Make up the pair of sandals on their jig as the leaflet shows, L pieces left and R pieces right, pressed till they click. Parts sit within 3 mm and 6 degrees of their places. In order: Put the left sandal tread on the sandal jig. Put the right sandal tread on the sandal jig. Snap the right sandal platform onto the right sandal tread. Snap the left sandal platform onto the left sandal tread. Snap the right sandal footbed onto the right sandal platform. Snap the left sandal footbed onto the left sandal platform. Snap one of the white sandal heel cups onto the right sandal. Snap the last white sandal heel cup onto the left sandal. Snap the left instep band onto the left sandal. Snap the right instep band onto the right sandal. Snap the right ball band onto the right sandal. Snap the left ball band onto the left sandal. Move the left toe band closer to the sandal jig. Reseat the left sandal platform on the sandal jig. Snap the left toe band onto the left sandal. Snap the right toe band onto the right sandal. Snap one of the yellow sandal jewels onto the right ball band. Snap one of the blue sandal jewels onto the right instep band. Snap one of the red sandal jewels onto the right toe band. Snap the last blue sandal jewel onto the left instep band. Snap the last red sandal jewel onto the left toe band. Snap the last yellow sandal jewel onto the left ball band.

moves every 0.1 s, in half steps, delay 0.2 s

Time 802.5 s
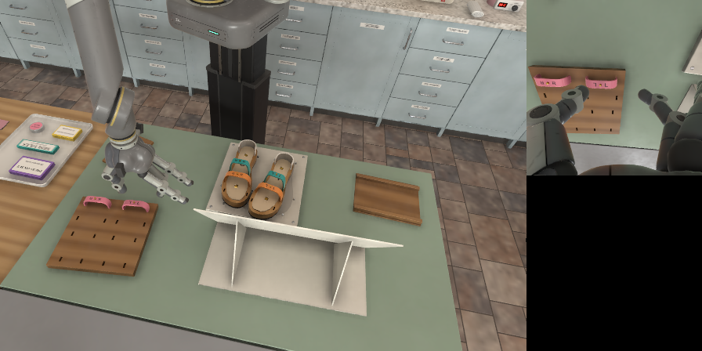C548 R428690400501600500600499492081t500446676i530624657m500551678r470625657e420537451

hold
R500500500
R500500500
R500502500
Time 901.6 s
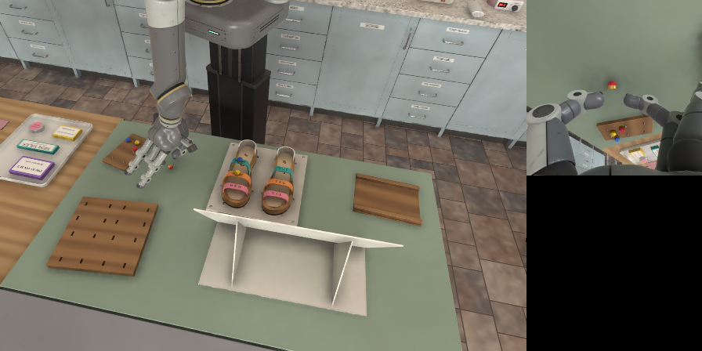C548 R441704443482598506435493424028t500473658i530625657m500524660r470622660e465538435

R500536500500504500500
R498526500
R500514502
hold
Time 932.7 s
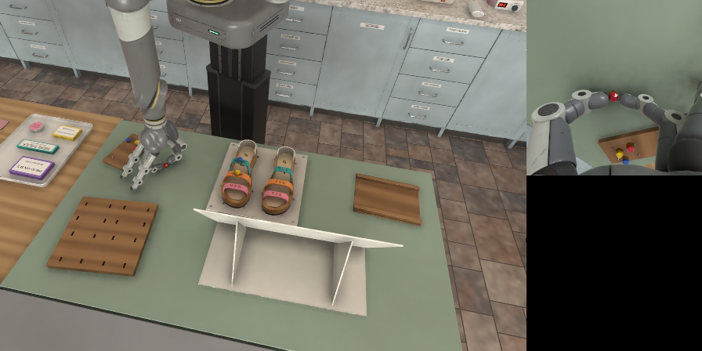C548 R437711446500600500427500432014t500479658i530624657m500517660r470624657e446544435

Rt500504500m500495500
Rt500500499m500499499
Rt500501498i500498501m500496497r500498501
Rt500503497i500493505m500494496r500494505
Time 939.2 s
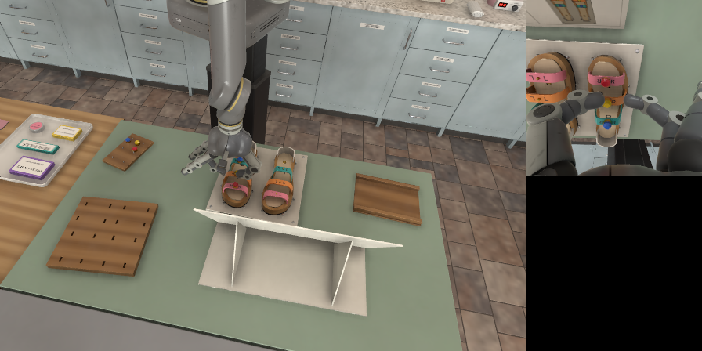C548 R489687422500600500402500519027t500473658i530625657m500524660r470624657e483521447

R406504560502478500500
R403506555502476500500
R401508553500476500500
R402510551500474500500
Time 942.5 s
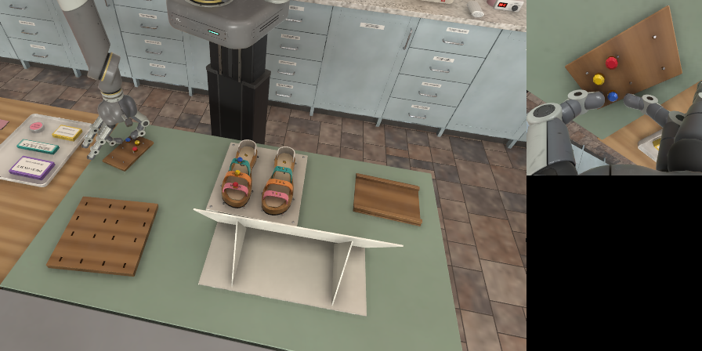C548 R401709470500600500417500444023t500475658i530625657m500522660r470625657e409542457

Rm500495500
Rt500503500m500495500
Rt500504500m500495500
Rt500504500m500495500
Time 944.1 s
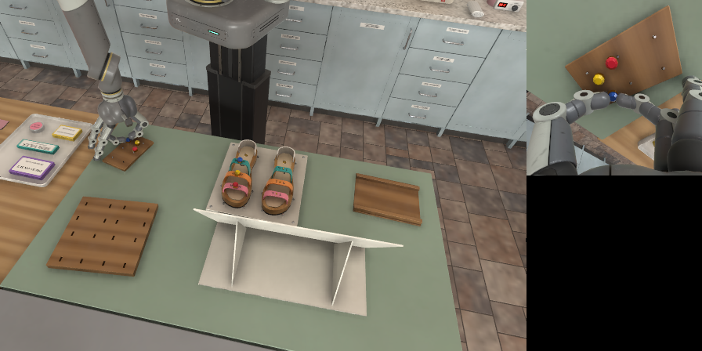C548 R401709470500600500417500444008t500481658i530608670m500513660r470608669e409542457

R550452494500508500500r500493504
R579456486500514500500
R596466481500516500500i500499500r500496503
R603474478500518500500r500496502e595476456
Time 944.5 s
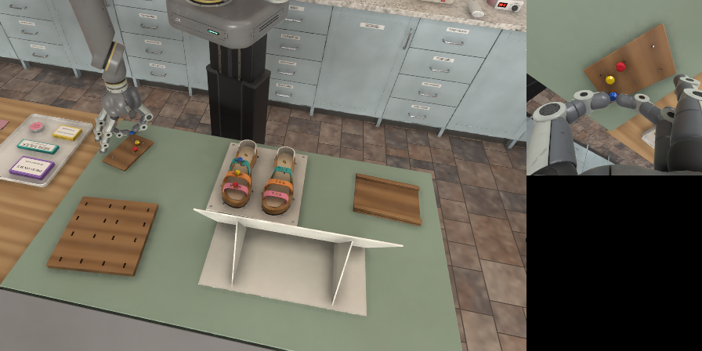C548 R411698469500600499414499449008t500481658i530599675m500513660r470599674e419531457

R601478474502518500500e596478463
R605480468500518498500i500498501e592480472
R609484465500518498500e594482479
R614484464500518500500e599482484
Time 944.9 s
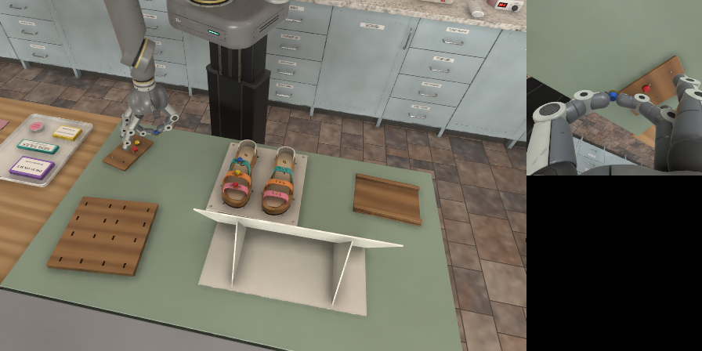C548 R434692463500600500408500461008t500481658i530599675m500513660r470595676e441526448

R617484465500518500500e602480492
R619484467500518500500e604480501
R620484472500518498500e602480511
R618482473498518498500e596480518
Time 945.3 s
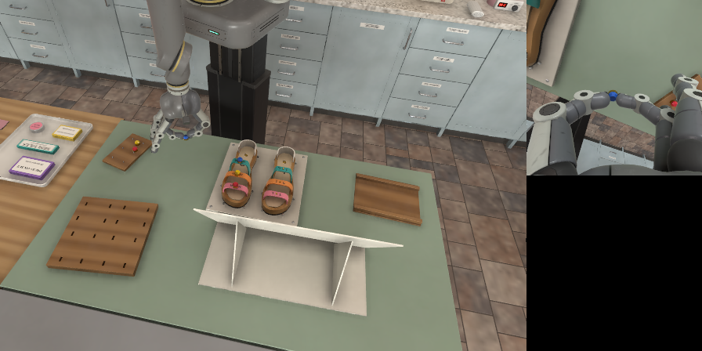C548 R460689455499600500403499475008t500481658i530597676m500513660r470594676e465521446

R614484474498518500500e589482524
R607484475500518500500e582484529
R603484474500518498500
R599484467500518498500
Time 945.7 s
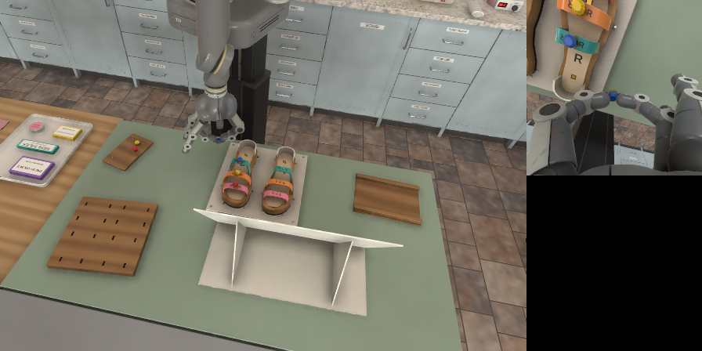C548 R486685449499600500400499490008t500481658i530597676m500513660r470594676e486517451

R594484458500518498500
R594486452500518500500
R594488448500516500500e568506528
R593496446500516500500e561516519
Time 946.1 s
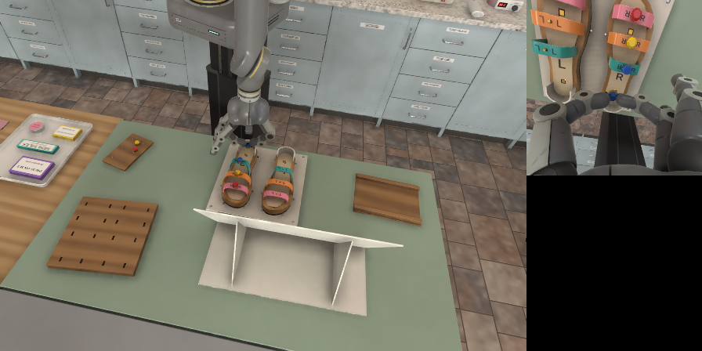C548 R507682440499600500400499505008t500481658i530597676m500513660r470594676e503516459

R587504446498516500500e559526510
R570514457498514500500e547530501
R544522476e530530492
R519520490498502498500
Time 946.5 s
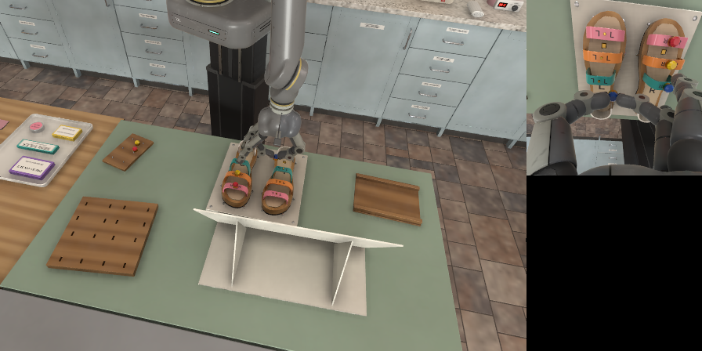C548 R527682429499600501402499517008t500481658i530597676m500513660r470594676e516521461

R503510495498502498500
hold
hold
hold
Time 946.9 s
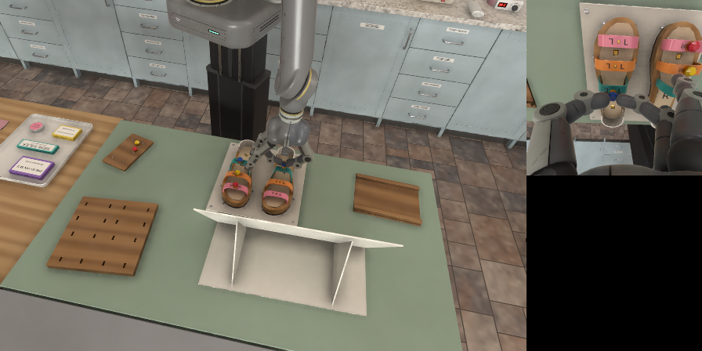C548 R529685427500600500402500519008t500481658i530597676m500513660r470594676e517524460

R500504500
R500508500502500502500
R502510502
R502512502
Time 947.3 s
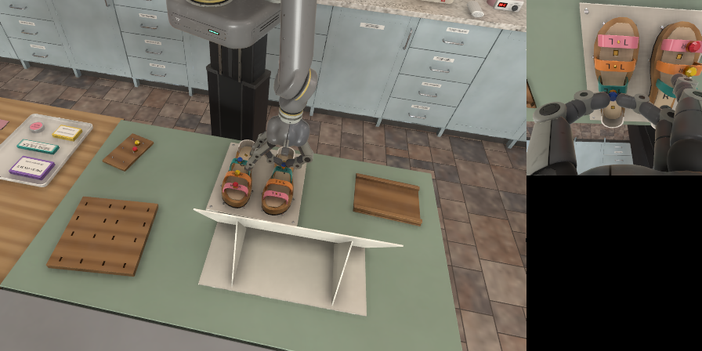C548 R529686427499600501402499519008t500481658i530597676m500513660r470594676e518525460

R500514500
R498514500
R500516500
R500520502
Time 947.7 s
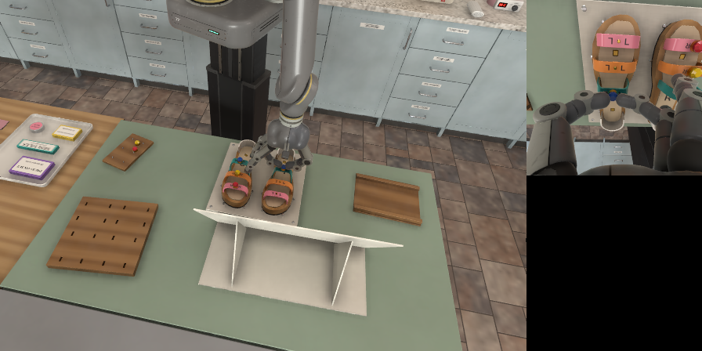C548 R529689427499600501402499519008t500482658i530597676m500513660r470594676e519527458

hold
hold
R498508502
R498502502
hold
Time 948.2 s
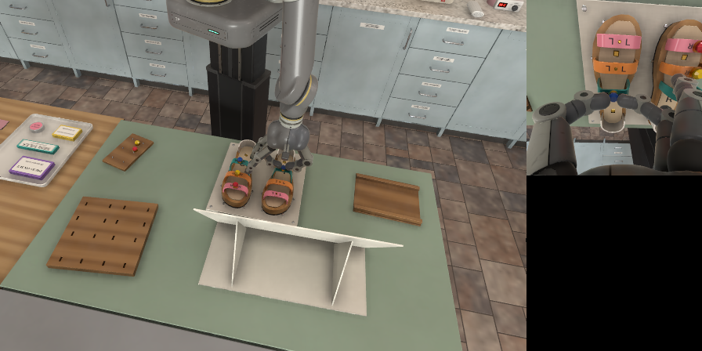C548 R529689427499600500402499519009t500482657i530597676m500514659r470594676e519527458

hold
Rt500504498i500499500m500493497
R500502500t500501499m500498499
Rt500499500i500501500m500501500
Rt500498500i500501500m500502500
Rt500496500m500504500
Rt500495500m500505500
Rt500493500i500513492m500510500r500514493
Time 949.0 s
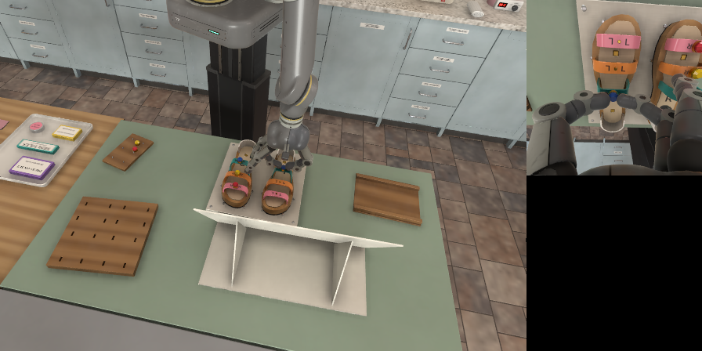C548 R529689427499600501402499519010t500481657i530597676m500515659r470594676e519527458

Ri500520487m500508500r500520489
Rt500496501i500520487r500522486
Ri500515489r500516489
Ri500509493r500511491
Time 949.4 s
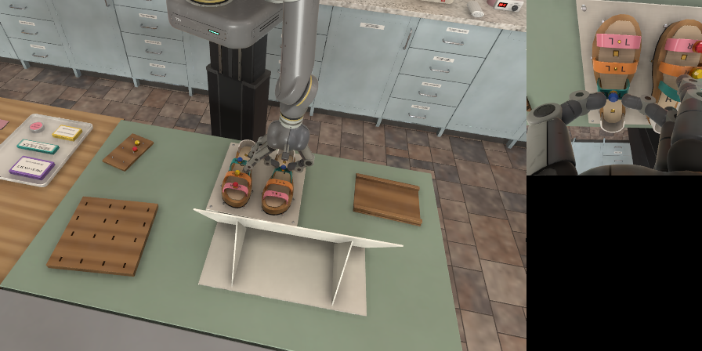C548 R529689427499600501402499519024t500475657i530607670m500523660r470606671e519527458

Ri500506495r500507495
R498494502
R495476503i500502498r500504497
R488462508500498500500r500502498
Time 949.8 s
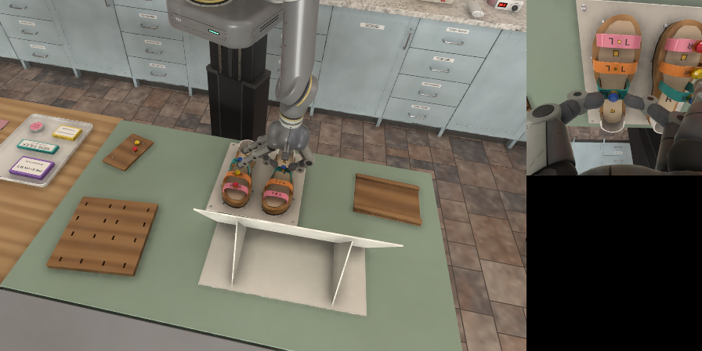C548 R529689427499600501402499519029t500473658i530623658m500525660r470622659e519527458

R458464524500494500500
R424474541500488500500
R406488548500486500500r500503497
R400500551500484500500
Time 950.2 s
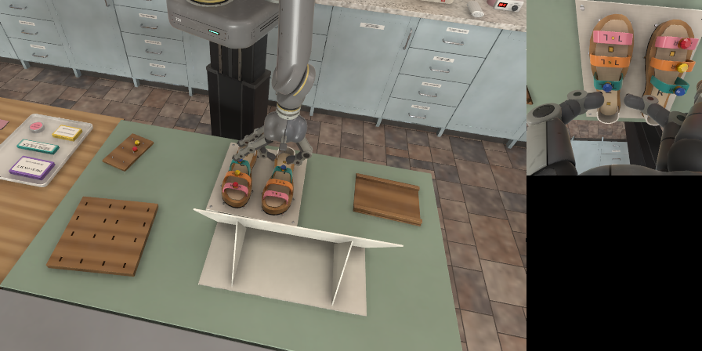C548 R522682431499600500401499515029t500473658i530624657m500525660r470622659e512518461

R399508553500484500500
R402512549502484500500
R399514544502486500500
R396514538500486500500
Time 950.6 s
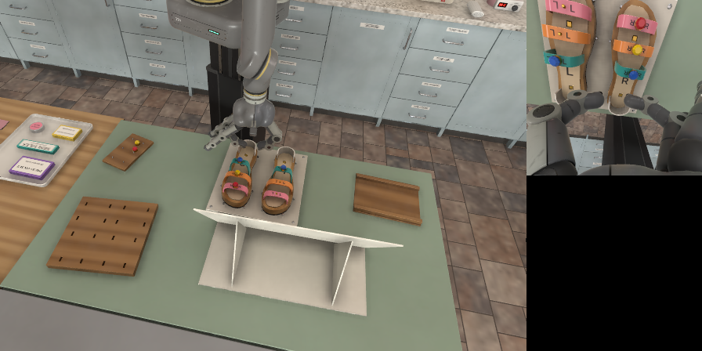C548 R500682443499600500400499503029t500473658i530624657m500525660r470622659e496515455

R394514531500484500500
R390514528500484500500
R387514524500484500500
R385512521502484500500e402514490
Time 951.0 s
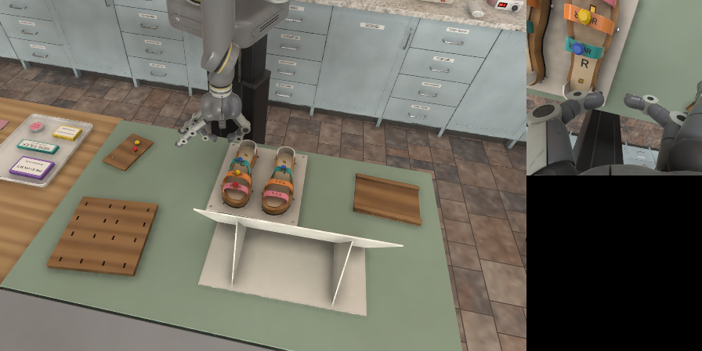C548 R477686451499600500400499490029t500473658i530624657m500525660r470622659e475518448

R383512521502486500500e402514498
R383514521500486500500e401516506
R386514519500484500500
R387514515500484500500
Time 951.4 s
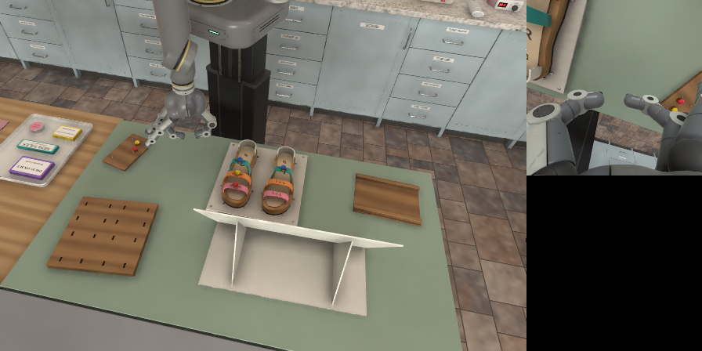C548 R451689456500600500402500478029t500473658i530624657m500525660r470622659e451522448

R389516514500486502500
R391520512500486502500
R400528508500486500500
R413534505500490500500
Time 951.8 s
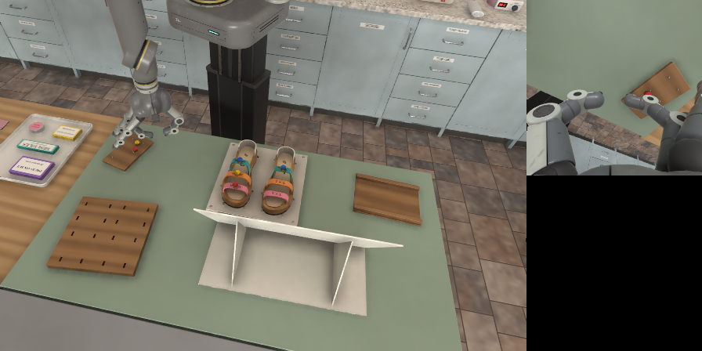C548 R426692459500600500406500466029t500473658i530624657m500525660r470622659e428525455

R440534502500494502500
R469530500500496502500
R490518500
hold
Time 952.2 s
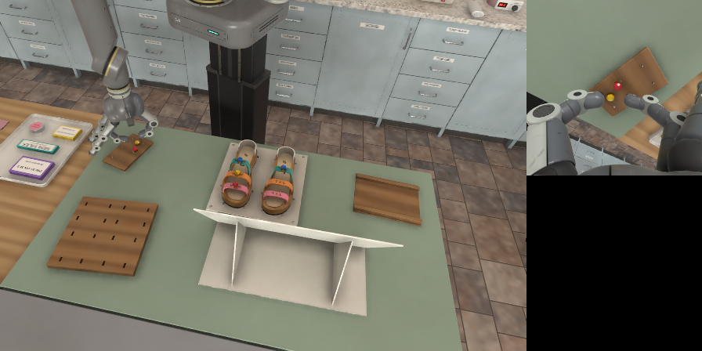C548 R409700461500600500409500459029t500473658i530624657m500525660r470622659e415533459

hold
hold
hold
hold
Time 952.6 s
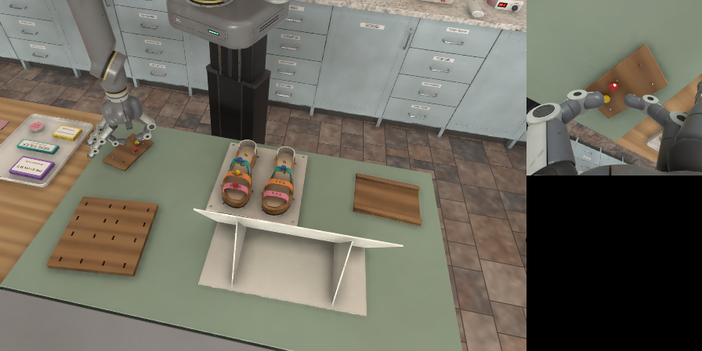C548 R409701461500600500409500458029t500473658i530624657m500525660r470622659e415533458

R500518498
R500534498
R500536498
R500526498
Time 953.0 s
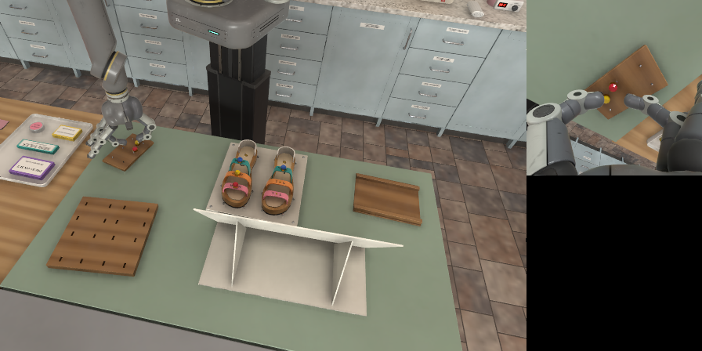C548 R409704460500600500409500459029t500473658i530624657m500525660r470622659e415537455

R500514502500500500500
R500504502
hold
hold
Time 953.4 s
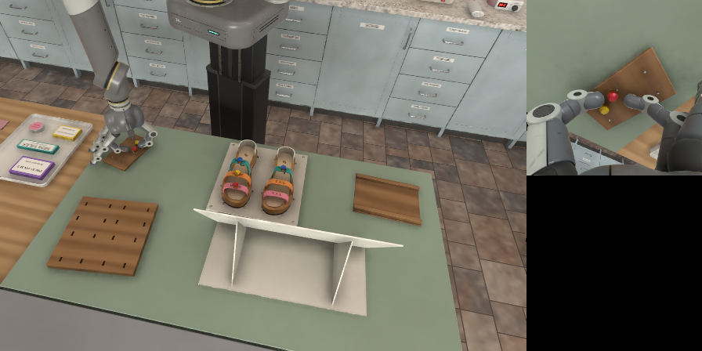C548 R409709460500600500409500458029t500473658i530624657m500525660r470622659e414541453

Rt500504500m500496501r500503497
Rt500505500
Rm500495500
Rt500504500m500495500r500503497
Rt500503500m500495500
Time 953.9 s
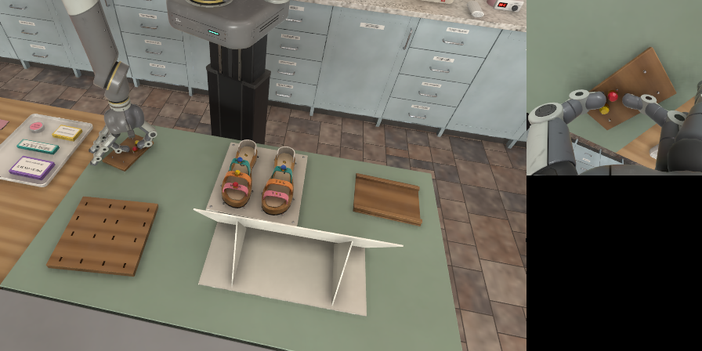C548 R409709460500600500409500458022t500476658i530624657m500522660r470622660e414541453

Rt500503500m500495500
Rt500503500m500495500
Rt500504500m500495500
Rt500504500m500495500
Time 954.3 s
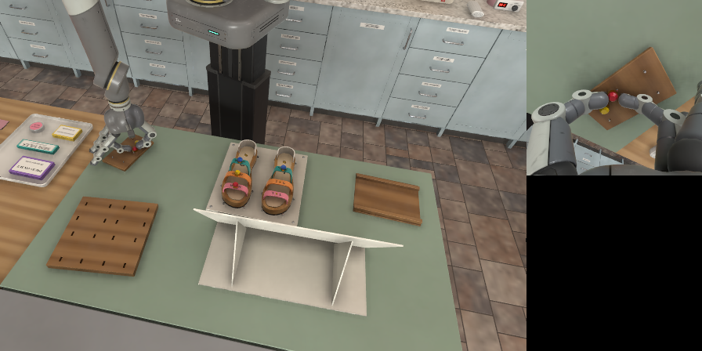C548 R409709460500600500409500458012t500480658i530624657m500515660r470621660e414541453

Rt500505500m500495500
Rt500501498i500499501m500497498r500503497
Rt500502497i500495504m500494496r500501499
Rt500504496i500493506m500491494r500496503
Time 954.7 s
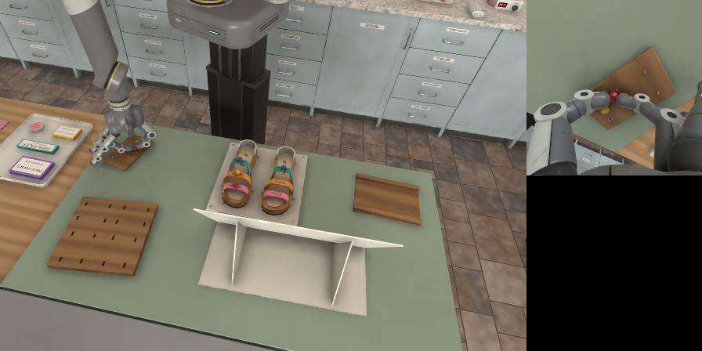C548 R409709460500600500409500458008t500482659i530624657m500513661r470621660e414541453

Ri500492506m500492495r500493505
Rt500506497i500492506m500492496r500493505
Ri500492506r500496503
Ri500492505
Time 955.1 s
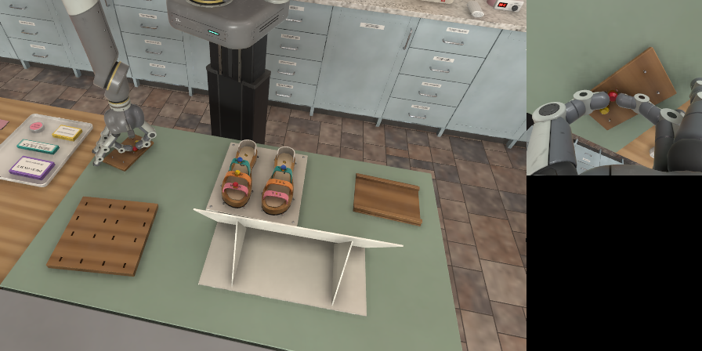C548 R409709460500600500409500458009t500481658i530616664m500513660r470610669e414541453

Ri500492505r500501499
Ri500492505
R500498500i500492505
R502480500i500492505
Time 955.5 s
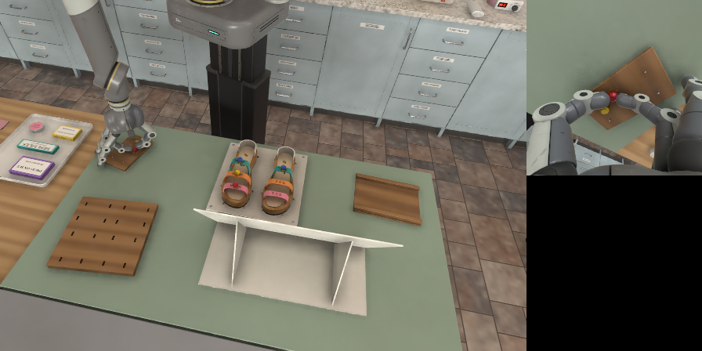C548 R409709460500600500409500458009t500481658i530606670m500513660r470606672e414541453

R504458499500498500500i500491504
R513434495500492500500
R529420488500482500500
R554422476500466500500
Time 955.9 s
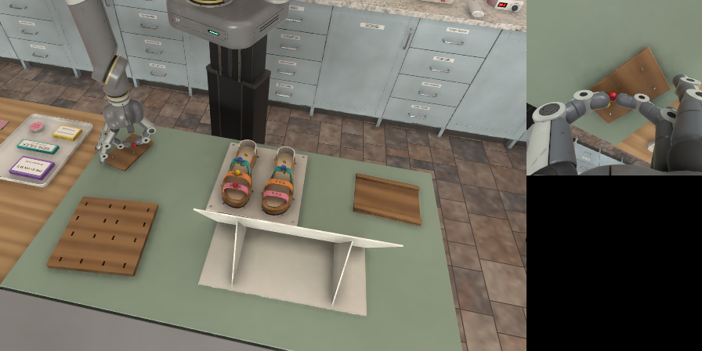C548 R410700460500600500410500456009t500481658i530596676m500513660r470603673e417532458

R576436467502454498500
R588456461502446498500
R592474460502444500500
R594486458500442500500
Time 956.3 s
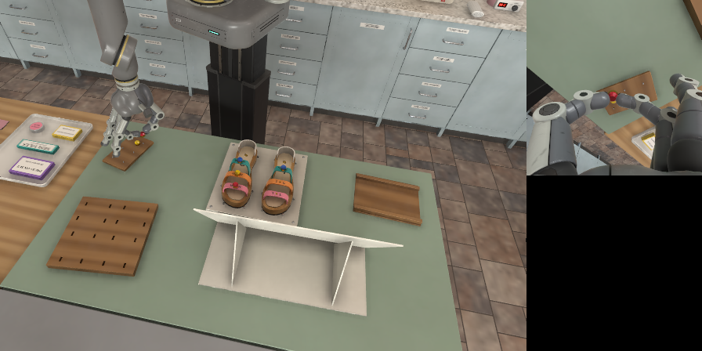C548 R423686454500600500425500434009t500481658i530595676m500513660r470603673e427520461

R594494460500442498500
R590498461500444498500
R588500461500444500500
R592500460500444500500
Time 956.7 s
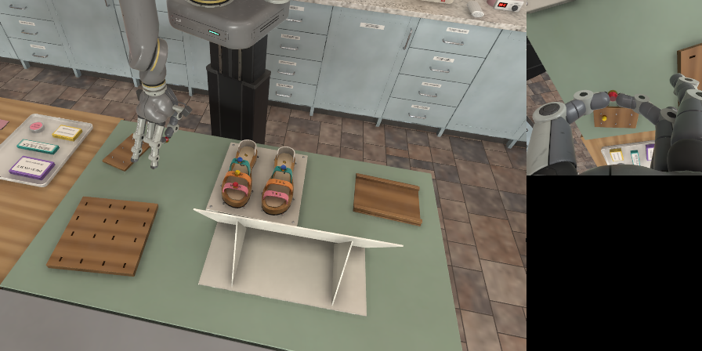C548 R446683444500600500467500406009t500481658i530595676m500513660r470603673e448516454

R594500460500446500500e542506486
R590500459500446500500e527508487
R588500459500444498500e523510486
R590500459500444498500e519514486
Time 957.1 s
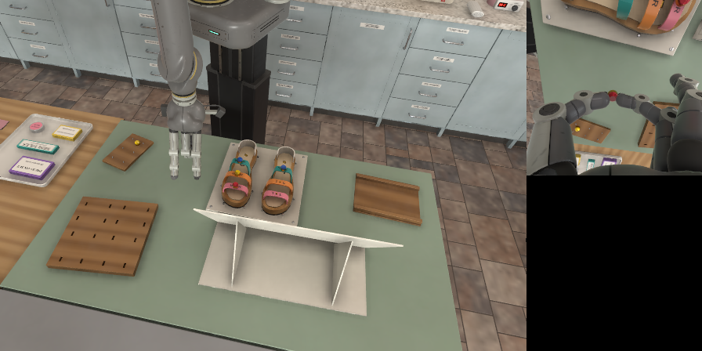C548 R466683435499600500510500400009t500481658i530595676m500513660r470603673e459517450

R592500460500444500500e513518484
R590500459498444500500
R590500461498444498500
R590502461500444498500
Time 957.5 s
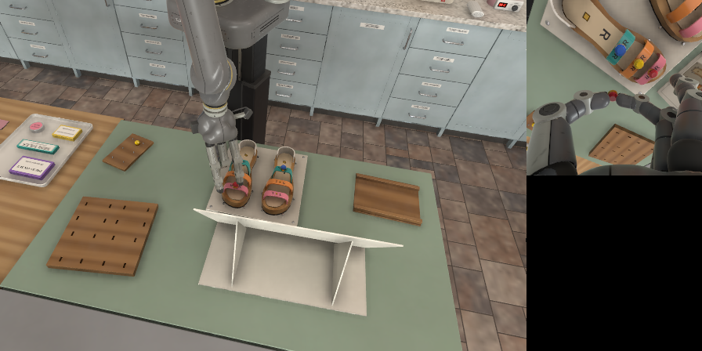C548 R484683427499600500547501412009t500481658i530595676m500513660r470603673e462520448

R590502459500444500500
R590504459498444500500
R590508461500444500500
R587516463500446500500
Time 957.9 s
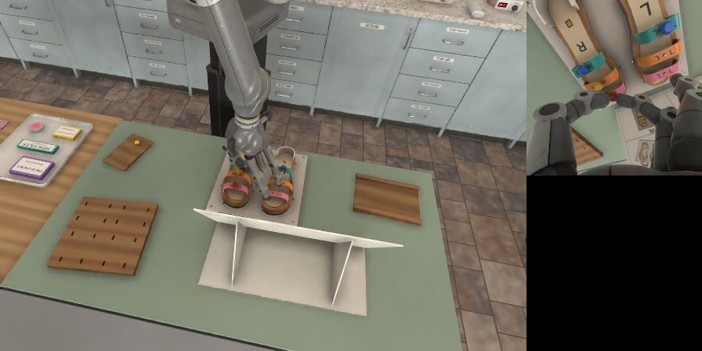C548 R507684416500600500583500445009t500481658i530595676m500513660r470603673e467528441

R579522465500452500500
R556526475498466500500
R531528486498480498500
R511518494
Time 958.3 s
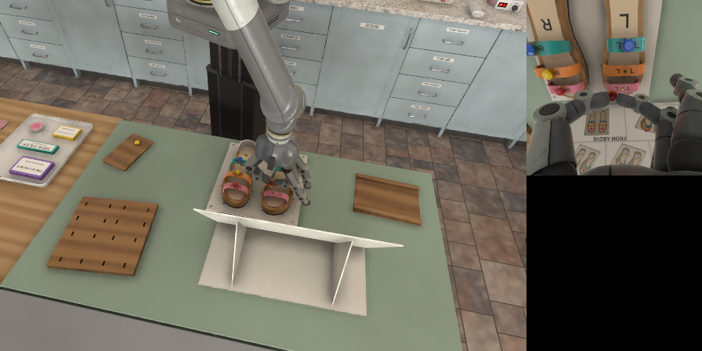C548 R524689409499600501597501477009t500481658i530595676m500513660r470603673e474538435

hold
R500498500498500500500
R500498502
hold
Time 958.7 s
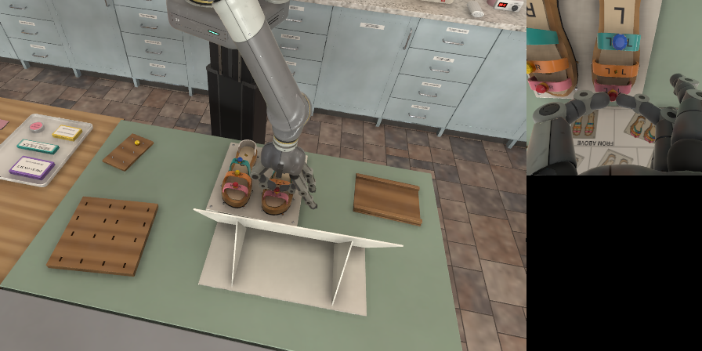C548 R525691408500600500598500481009t500481658i530595676m500513660r470603673e475541433

R498504500
R498510500
R500512500500500502500
R500510500
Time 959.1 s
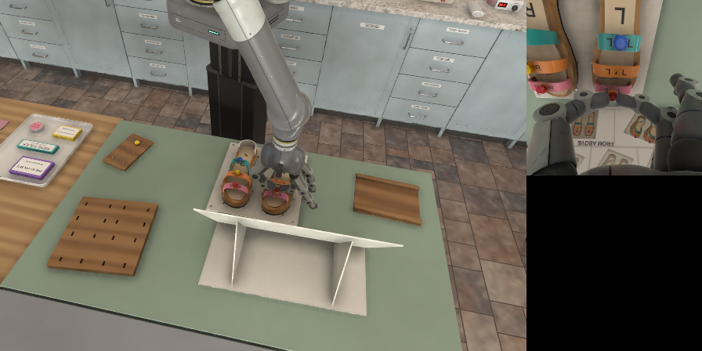C548 R525692408500600500598500481009t500481658i530595676m500513660r470603673e476541433

R500512502
R498514502e497514493
R498516500
R500520500
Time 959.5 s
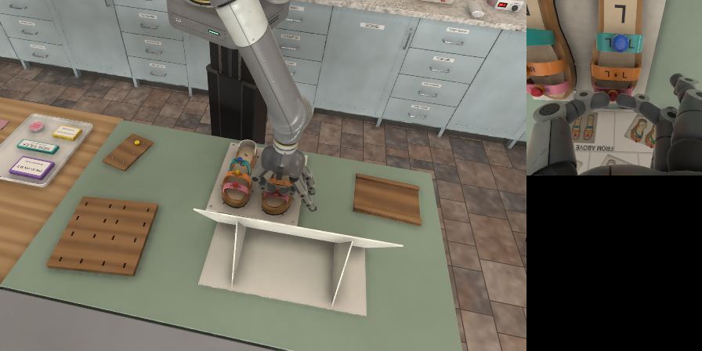C548 R525695408499600500598501481009t500481658i530595676m500513660r470603673e477543433

hold
Rt500504500i500503499m500494499r500506496
R498508502i500507497r500508494
R498502502i500509496r500510494
R500502502i500508496m500494498r500509494
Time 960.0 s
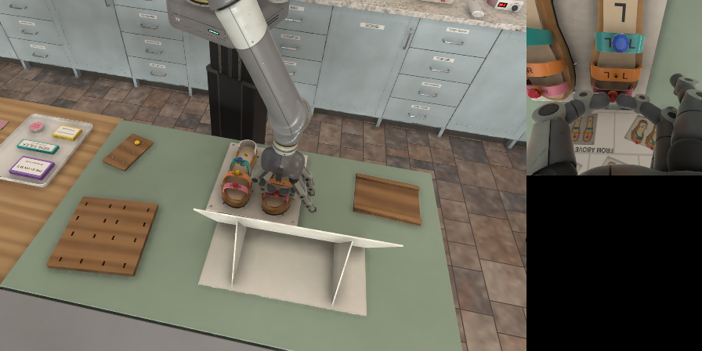C548 R525695408499600499598501481009t500481657i530596675m500513659r470604673e477544432

hold
Ri500504498r500504497
hold
Rt500503499m500495498
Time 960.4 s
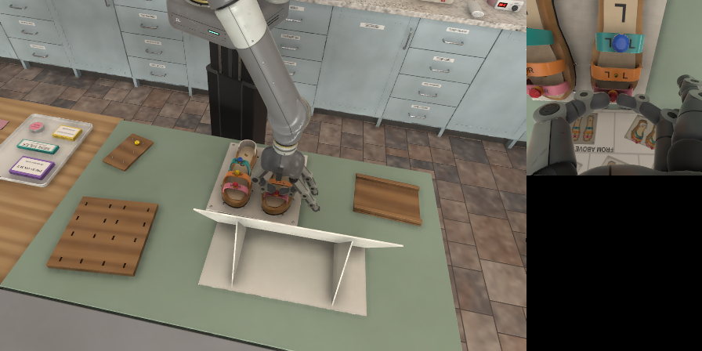C548 R525695408499600499598501481008t500481658i530605671m500513660r470613667e477544432

Rt500501500i500499501m500498500r500501499
R500502500t500499500i500498501m500501500r500501499
Rt500498500m500502500
Rt500496500m500504500
Rt500495500m500505500
R498500502t500489501i500509494m500510500r500506495
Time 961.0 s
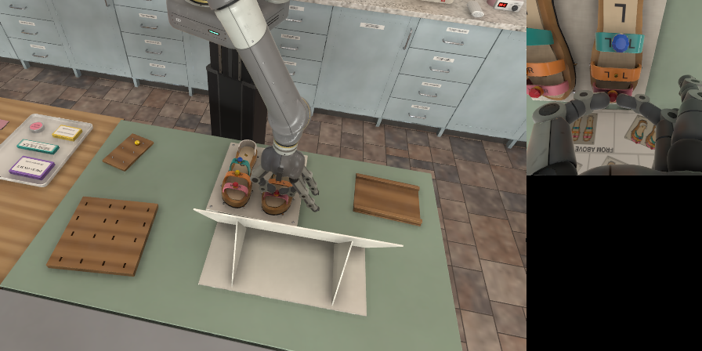C548 R525695408499600500598501481010t500481657i530605671m500514660r470610669e477544432

Rt500489501i500514490r500505496
Rt500488502i500515489r500513490
Rt500489503i500511492
Ri500507495r500510492
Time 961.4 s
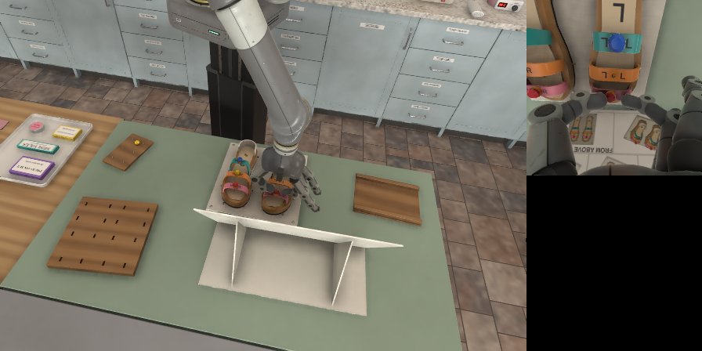C548 R526695408499600500598501481023t500476656i530612667m500522660r470610669e477544432

Rt500492504i500503497r500505495
R496498501t500492504i500501499r500504496
R494480501i500502498
R487462503t500494504i500503497
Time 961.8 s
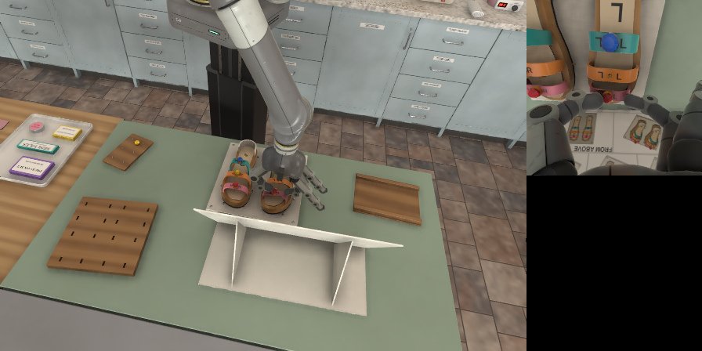C548 R526695408499600499598501481030t500471656i530622659m500525660r470621660e477543433

R462446508t500498502i500504496
R433444517t500506499
R410460522502502500500t500507498i500505496
R397480526t500507498
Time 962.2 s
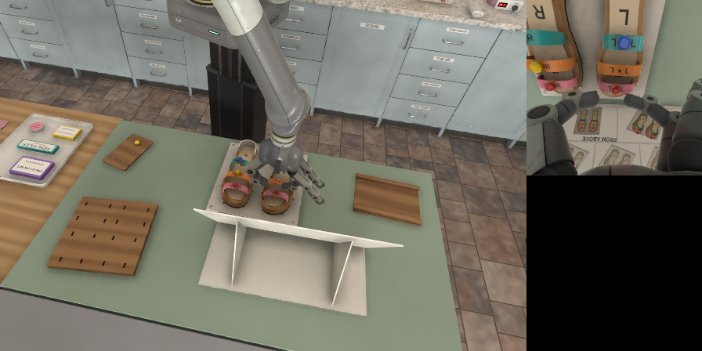C548 R522687409499600499598501481036t500465660i530621660m500525660r470624657e473537436

R390494526502502500500i500503497
R390502528500502500500
R392506531500502500500e438484524
R393508533e438488524
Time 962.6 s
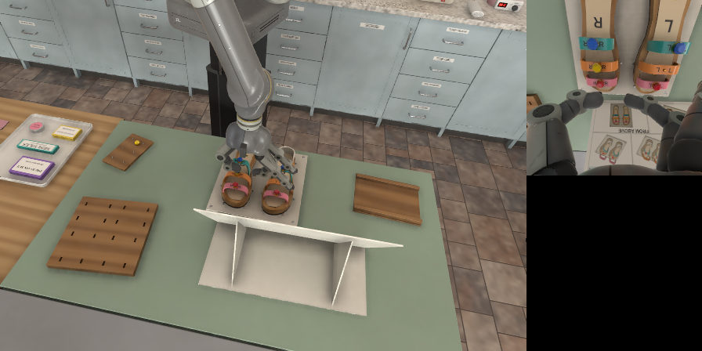C548 R500682415499600500598501480029t500472658i530625657m500525660r470624657e459527442

R393508535500502500500e448486526
R396508540500504500500e452486525
R399506546e456486526
R400508551502502500500e462488527
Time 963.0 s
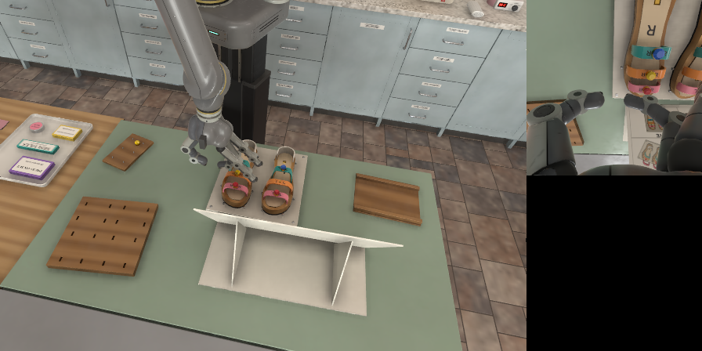C548 R473683423500600499598500478028t500473658i530625656m500525660r470624657e443522450

R403508555502502500500e466490526
R404508558e470490525
R410506559500502502500e480490518
R418506561500504500500e480494516
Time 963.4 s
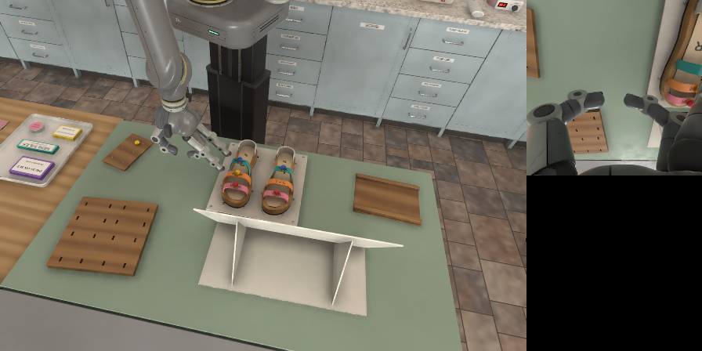C548 R450685435500600500597500477028t500473658i530625656m500525660r470624657e435520456

R429506557e463500523
R437508550e443506531
R441510549e435508540
R436514554500502502500e422516549
